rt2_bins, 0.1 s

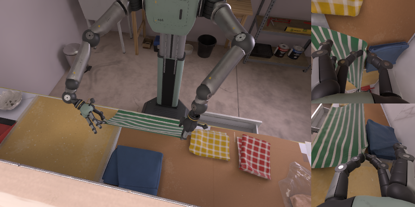R 679 -279 1007, 18 85 -50, 93 2 37, 0, tips 0 -5 144, 23 78 145, 0 7 148, -23 87 141. L 680 191 1011, 24 -20 -95, 97 0 24, 0, tips 0 10 146, 23 -78 145, 0 -6 148, -23 -78 145. Base. Camera 1213 149 1979, -59 -13 -79, -22 98 1

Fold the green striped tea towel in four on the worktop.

0 129 128 127 128 128 128 254 128 128 128 128 128 128 128 128 128 128 128 128 129 128 127 128 128 128 255 128 128 128 128 128 128 128 128 128 128 128 128 138 128 128
